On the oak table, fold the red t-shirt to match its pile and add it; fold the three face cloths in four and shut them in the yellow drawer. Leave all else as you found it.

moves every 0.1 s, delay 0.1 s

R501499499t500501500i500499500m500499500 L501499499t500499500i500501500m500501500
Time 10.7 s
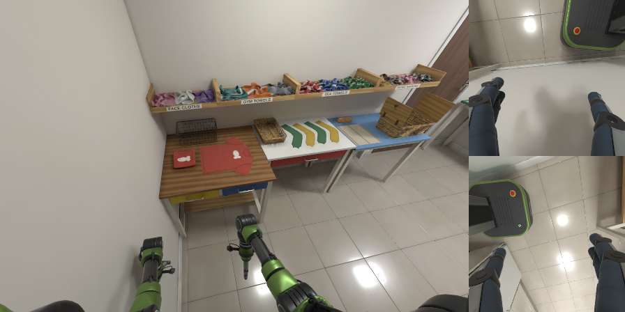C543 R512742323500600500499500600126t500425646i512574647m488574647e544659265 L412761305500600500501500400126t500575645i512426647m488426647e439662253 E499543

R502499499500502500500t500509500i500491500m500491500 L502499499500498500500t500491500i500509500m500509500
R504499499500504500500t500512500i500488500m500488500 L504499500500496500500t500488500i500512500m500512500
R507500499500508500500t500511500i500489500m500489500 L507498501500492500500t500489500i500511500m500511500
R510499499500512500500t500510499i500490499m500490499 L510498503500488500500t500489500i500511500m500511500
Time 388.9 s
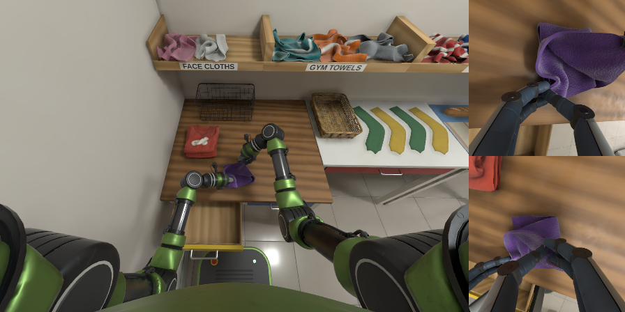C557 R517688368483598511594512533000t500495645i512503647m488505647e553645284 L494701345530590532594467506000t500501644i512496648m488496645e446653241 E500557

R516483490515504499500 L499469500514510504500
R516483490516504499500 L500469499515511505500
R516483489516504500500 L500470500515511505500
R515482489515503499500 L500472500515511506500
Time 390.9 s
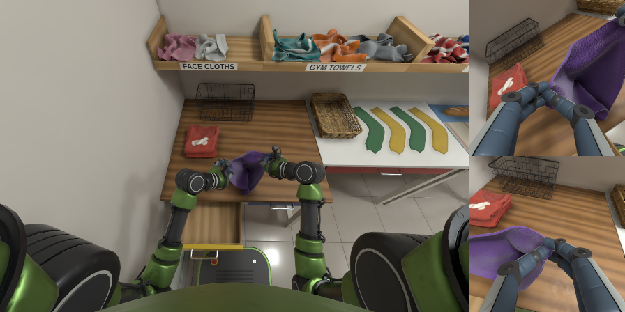C557 R540659356492563577596486522000t500496645i512502646m488505647e557652237 L494662349521555581576542451000t500501644i512495648m488496645e442652235 E500557

R509486492508502499500 L500483499508508516500
R509486492508502499500 L500483499507508517500
R509486492508502499500 L500483499507508517500
R508486492508502499500 L499483499506508517500
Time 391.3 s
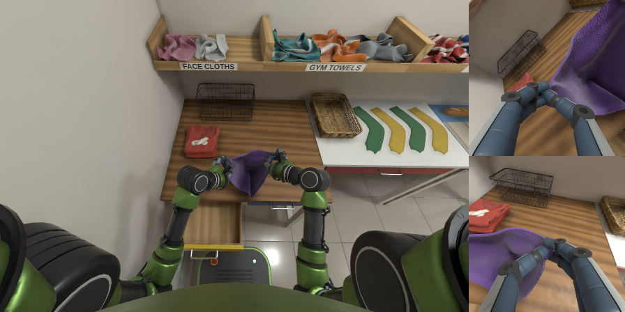C557 R544654353494555583597482518000t500496645i512502646m488505647e556651231 L494656349519551584561561449000t500501644i512495648m488496645e442652237 E500557

R508486492507502499500 L499483498506508516500
R508486492507502499500 L499483498506508516500
R507487492508502498500 L499484498507508517500
R507487492508502498500 L499484498507508517500
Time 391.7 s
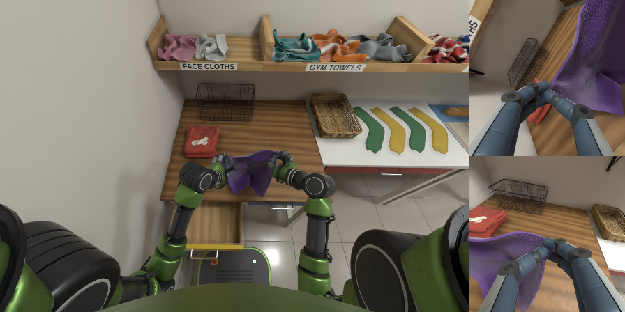C557 R547649351497548588597479515000t500496645i512502646m488505647e554650226 L493651349518548586542575449000t500501644i512495648m488496645e443652241 E500557

R506488492508502499500 L499484498506508517500
R507487492508502499500 L499484498506508517500
R506488492507502499500 L499485497506507517500
R505489493507502499500 L499486497506507516500
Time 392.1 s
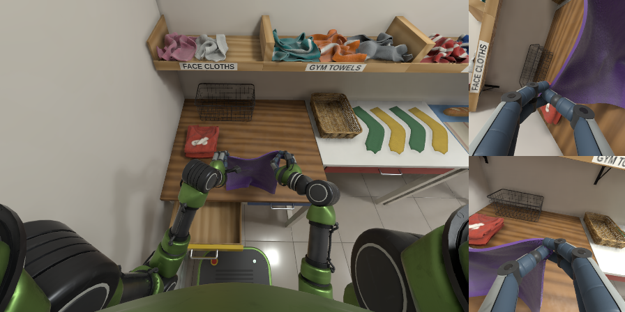C557 R549644349500539592597477510000t500496645i512502646m488505647e553649220 L493645348517544588520586453000t500501644i512495648m488496645e445653244 E500557

R504490494506502499500 L499487497506506514500
R504492495505501499500 L499489498505505511500
R503494496504501499500 L498492498504504508500
L499495498502503505500
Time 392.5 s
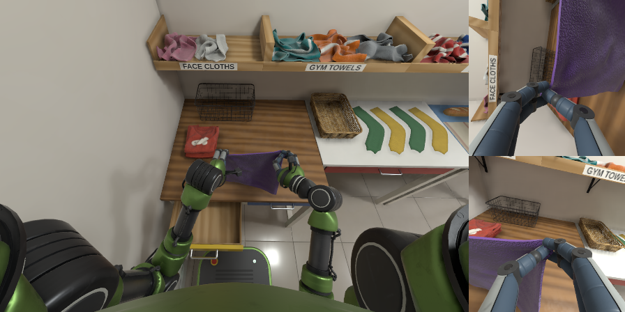C557 R544649343502533594597475507000t500496645i512502646m488505647e545655212 L486649344516541590503591458000t500501644i512495648m488496645e439661242 E500557

R500498498
R500499499501500500500 L500499499500500501500
hold
hold
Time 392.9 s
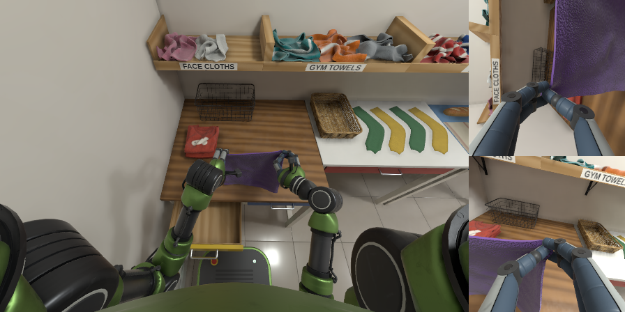C557 R551640346502531595597474506000t500496645i512502646m488505647e551647215 L493640348517541590499591459000t500501644i512495648m488496645e446653247 E500557

hold
hold
hold
hold
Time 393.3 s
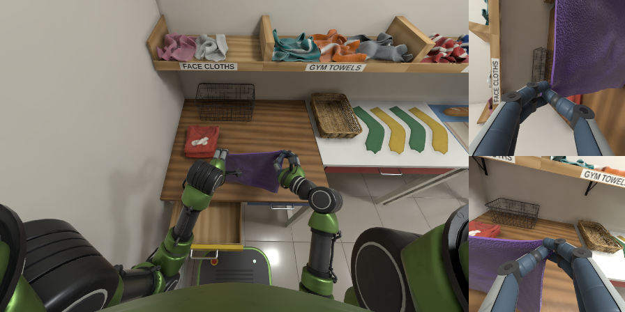C557 R551640347502531595597475506000t500496645i512502646m488505647e551647215 L493640348517541590499591459000t500501644i512495648m488496645e446653247 E500557

hold
hold
hold
hold
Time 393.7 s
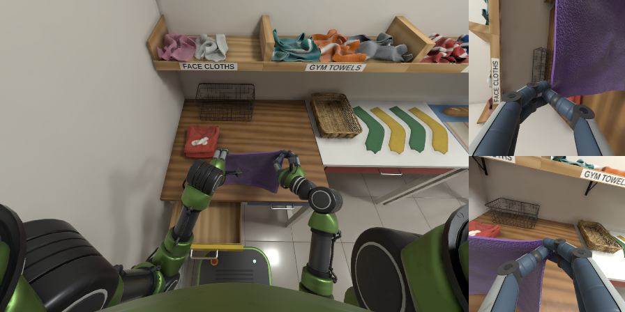C557 R551640347502531595597475506000t500496645i512502646m488505647e551647215 L493640348517541590499591459000t500501644i512495648m488496645e446653247 E500557

hold
hold
hold
hold
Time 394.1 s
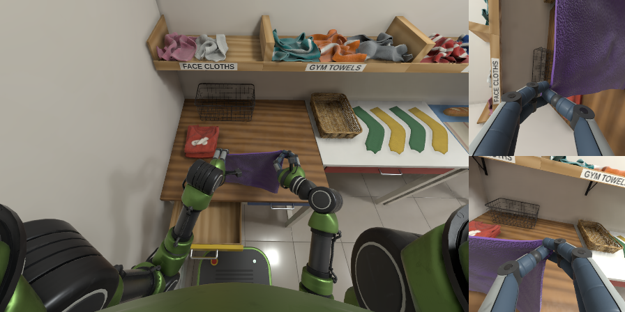C557 R551640347502531595597475506000t500496645i512502646m488505647e551647215 L493640348517541590499591459000t500501644i512495648m488496645e446653247 E500557

hold
hold
hold
hold
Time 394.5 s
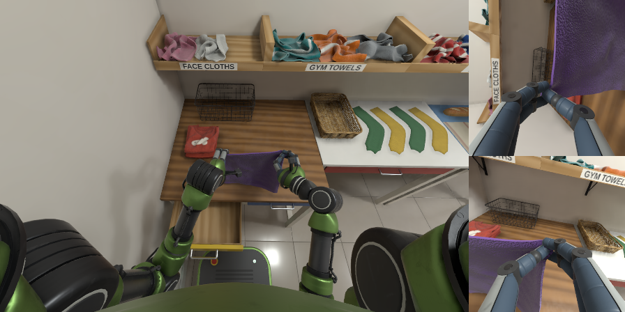C557 R551640347502531595597475506000t500496645i512502646m488505647e551647215 L493640348517541590499591459000t500501644i512495648m488496645e446653247 E500557

hold
hold
hold
hold
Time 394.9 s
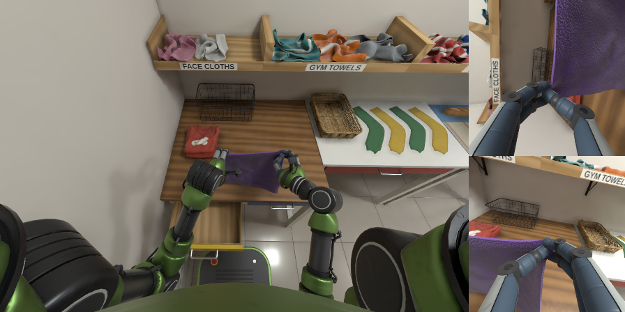C557 R551640347502531595597475506000t500496645i512502646m488505647e551647215 L493640348517541590499591459000t500501644i512495648m488496645e446653247 E500557

hold
hold
hold
hold
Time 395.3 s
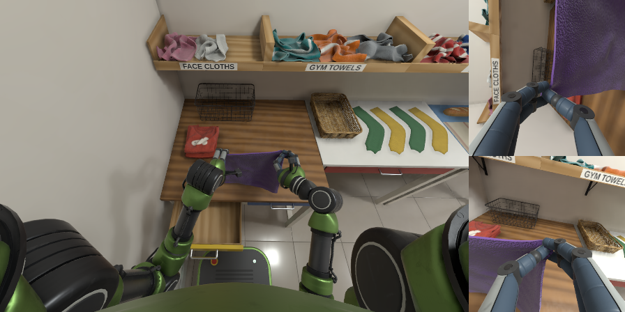C557 R551640347502531595597475506000t500496645i512502646m488505647e551647215 L493640348517541590499591459000t500501644i512495648m488496645e446653247 E500557

hold
hold
R500499499501499498500
R500499499501498496500
R500499499502497493500
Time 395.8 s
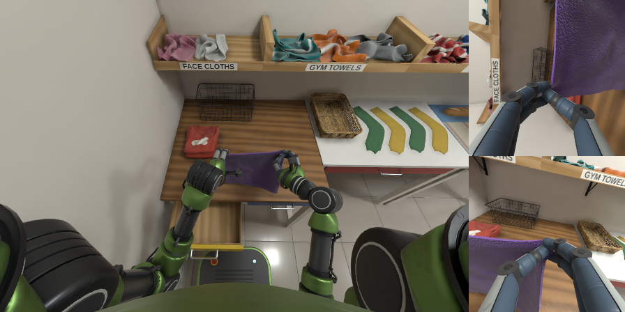C557 R551640347502531595596473506000t500496645i512502646m488505647e551647215 L493640348517541590499591459000t500501644i512495648m488496645e446653247 E500557

R500499499503497490500 L499499498
R500499500504496488500
R500499500505495486500 L500498498
R500499500505495486500 L500498498
